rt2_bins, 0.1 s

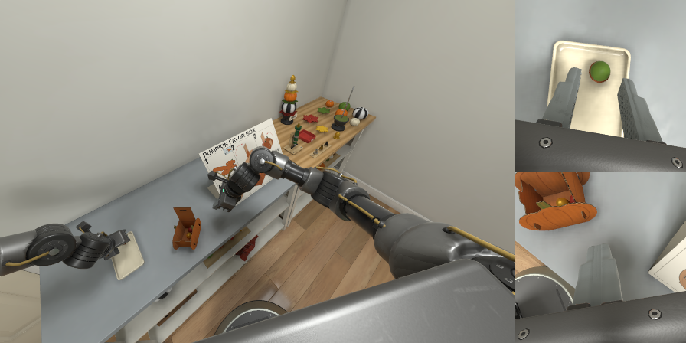R 517 54 143, 14 57 -81, 97 -24 0, 0. L 503 441 54, 50 21 -84, 39 -92 0, 37. Base. Camera 128 -18 719, 67 -16 -72, -23 -97 0

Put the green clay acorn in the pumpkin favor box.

0 128 128 128 128 128 128 255 132 129 123 128 128 128 168 128 128 128
